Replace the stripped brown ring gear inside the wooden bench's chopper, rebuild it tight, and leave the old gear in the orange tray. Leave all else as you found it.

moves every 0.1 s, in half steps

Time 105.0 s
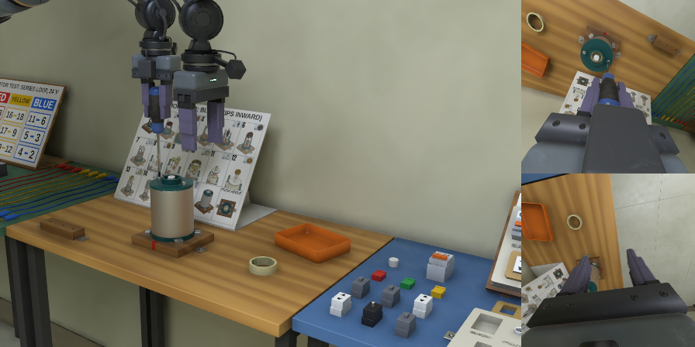C515 R473560503500600500444500417062e477478432 L443558564499600499404500529030e392463611

L500504500498382499500e498506506
L500504500500382500500e499502502
L501504498500382500500e500502500
L501504498500382500500e500500500
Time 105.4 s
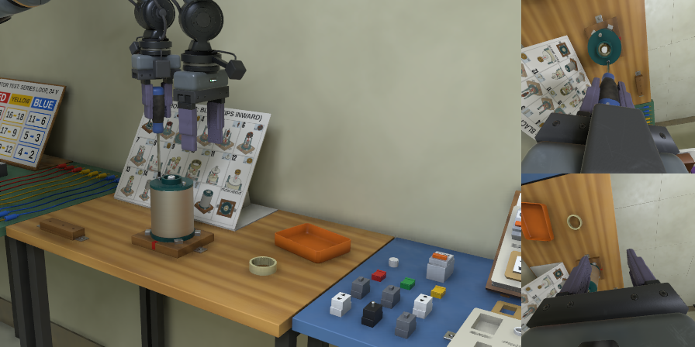C515 R473560503500600500444500417062e477478432 L443558564500600499417500444030e392464612

L501504498500382500500e500498500
L501504498501390498500e498494499
L498504499501430498500
hold
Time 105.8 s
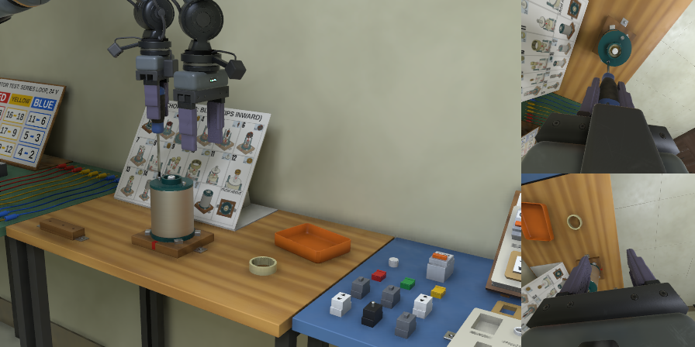C515 R473560503500600500444500417062e476478431 L443558564501600500476500403030e392463611

L500504500
L501504498500498500500
hold
L500502500498502499500
